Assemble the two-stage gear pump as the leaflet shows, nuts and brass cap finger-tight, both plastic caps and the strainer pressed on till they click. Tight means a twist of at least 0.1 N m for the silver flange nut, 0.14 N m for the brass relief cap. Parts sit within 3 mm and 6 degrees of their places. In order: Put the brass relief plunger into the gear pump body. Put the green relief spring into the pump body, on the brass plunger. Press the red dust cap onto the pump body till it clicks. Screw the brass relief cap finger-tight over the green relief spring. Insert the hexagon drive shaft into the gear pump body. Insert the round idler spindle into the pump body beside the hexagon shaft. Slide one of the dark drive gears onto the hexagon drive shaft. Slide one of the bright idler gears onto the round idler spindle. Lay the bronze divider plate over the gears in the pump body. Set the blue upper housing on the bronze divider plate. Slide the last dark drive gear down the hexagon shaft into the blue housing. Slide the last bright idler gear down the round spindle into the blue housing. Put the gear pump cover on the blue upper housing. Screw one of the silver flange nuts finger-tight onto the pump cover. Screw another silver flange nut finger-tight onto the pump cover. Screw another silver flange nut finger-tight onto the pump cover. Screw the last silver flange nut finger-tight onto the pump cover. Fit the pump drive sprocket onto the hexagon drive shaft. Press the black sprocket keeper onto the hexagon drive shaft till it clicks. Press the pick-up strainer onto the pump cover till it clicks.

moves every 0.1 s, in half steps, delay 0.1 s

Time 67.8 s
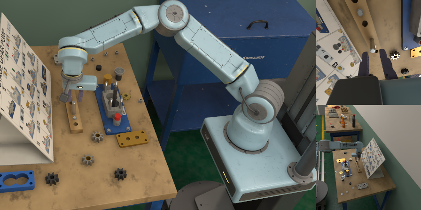C544 R472743494500600501599500511024e543673529

R504526500
R504518500
R504510500
hold
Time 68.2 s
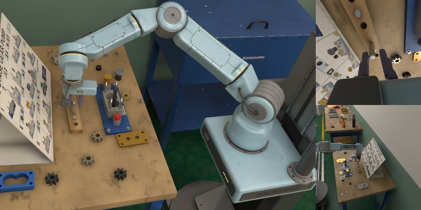C544 R473748494500600500599500512024e542675530

hold
R500498500500500500476
hold
hold
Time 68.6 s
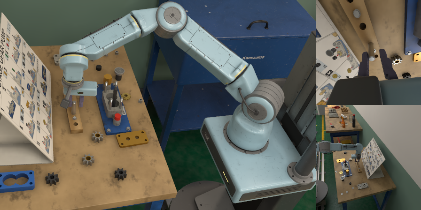C544 R473749494500600501599500511023e543675530

hold
hold
hold
hold
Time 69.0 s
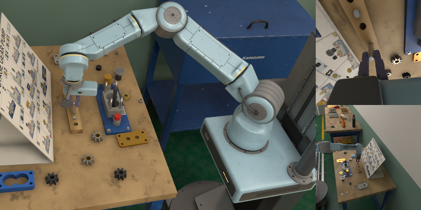C544 R473749494500600501599500511012e543675530

hold
R500484500
R500464500
R508444505
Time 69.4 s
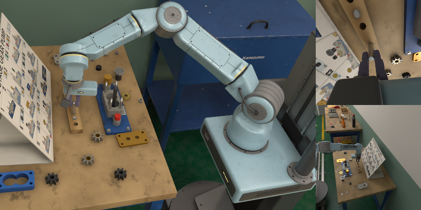C544 R473748494500600501599500511012e543675530

R517440512
R540458526
R562482542
R585496556
